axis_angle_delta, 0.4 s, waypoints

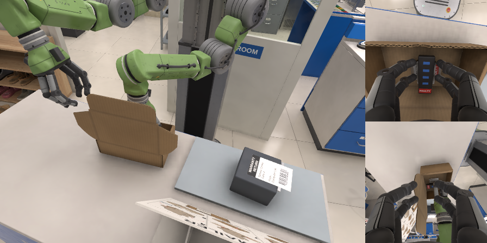R 556 -217 197, 0 41 -91, -100 0 0, 35, tips 18 -25 147, 18 26 147, -18 25 147, -18 -25 147. L 489 -56 42, 0 0 -100, -11 99 0, 41, tips 18 29 147, 18 -28 147, -18 -29 147, -18 28 146. Base. Camera 915 211 573, -70 -21 -68, -34 94 6

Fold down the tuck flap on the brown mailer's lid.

right position: 0.0 0.0 0.0; gripper: 3.5; thumb: 0.0 0.0 0.0; index: 0.0 0.0 0.0; middle: 0.0 0.0 0.0; ring: 0.0 0.0 0.0
left position: -0.6 0.6 6.1; rotation: -0.19 -0.22 -0.96 3.2; gripper: 4.2; thumb: 0.0 0.0 0.0; index: 0.0 -0.1 0.0; middle: 0.0 0.0 0.0; ring: 0.0 0.0 0.0
base: 0.0 0.0 0.0
